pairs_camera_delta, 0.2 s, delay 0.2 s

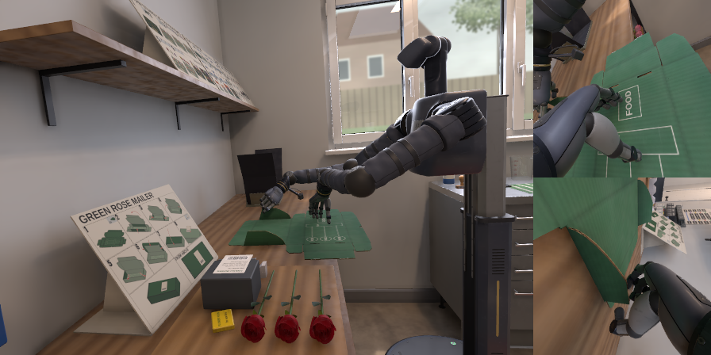R -18 167 1511, -67 71 19, -14 13 -98, 20, tips 16 22 106, 17 72 107, 6 44 74, -10 40 66, -21 39 60. L 251 178 1374, 8 99 12, 21 10 -97, 90, tips 15 6 124, 21 -99 125, 4 -99 126, -12 -100 122, -28 -100 105. Base. Camera 393, -8 -99 -13

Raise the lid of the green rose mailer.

R: position x=-3 y=+3 z=+1 rotation rx=+0.0 ry=-0.2 rz=+0.0 grip=-9 thumb thumb_x=+1 thumb_y=+5 thumb_z=+0 index index_x=+1 index_y=-8 index_z=+1 middle middle_x=+0 middle_y=+0 middle_z=+0 ring ring_x=+0 ring_y=+0 ring_z=+0 little little_x=+0 little_y=+0 little_z=+0 | L: position x=+1 y=+6 z=+0 rotation rx=+0.2 ry=-0.1 rz=+0.1 grip=-1 thumb thumb_x=+0 thumb_y=+0 thumb_z=+0 index index_x=+0 index_y=+0 index_z=+0 middle middle_x=+0 middle_y=+0 middle_z=+0 ring ring_x=+0 ring_y=+0 ring_z=+0 little little_x=+0 little_y=+0 little_z=+0 | base forward=+0 left=+0 turn_left=+0.0
